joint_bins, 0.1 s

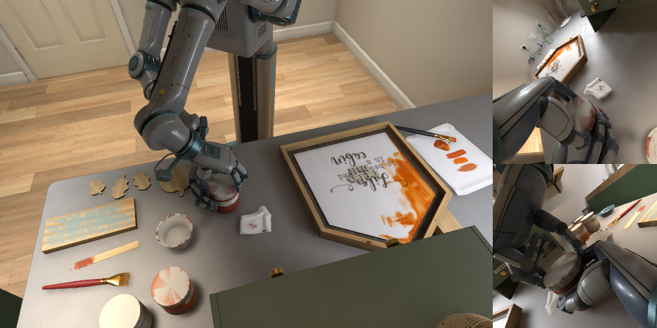R joints 48 2 106 74 -23 28 -43, 573 287 51, 12 96 -26, 99 -12 1, 67, tips 15 1 123, 21 83 123, 4 83 123, -12 83 119, -28 80 107. L joints 127 -6 -6 71 5 -93 155, 570 293 88, -3 -3 -100, 49 -87 1, 66, tips 14 -4 123, 24 -84 123, 6 -86 123, -8 -29 64, -17 -31 56. Torso joints 685. Camera 893 563 673, -54 -34 -77, -48 88 -4

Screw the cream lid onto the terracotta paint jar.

128 127 128 127 128 127 128 141 128 129 128 128 128 128 128 128 128 128 128 128 128 128 128 138 131 134 147 97 157 101 138 128 127 128 128 129 128 128 128 128 128 128 128 128 128 128 129
